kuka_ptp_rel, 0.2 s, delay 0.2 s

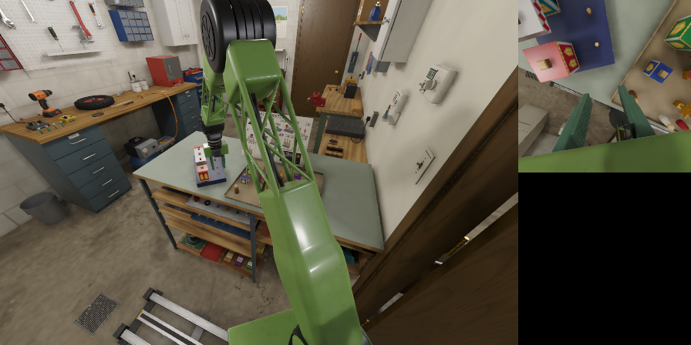R joints -14 35 103 0 42 7, 816 184 127, 1 0 -100, 11 -99 0, 44. Torso joints 637. Base. Head -14 38. Camera 24 173 691, 77 -20 -61, -25 -97 0

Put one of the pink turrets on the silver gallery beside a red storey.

PTP_REL {A1 3.50, A2 -0.60, A3 1.81, A4 0.14, A5 -1.32, A6 -3.97}
GRIP(44.4)
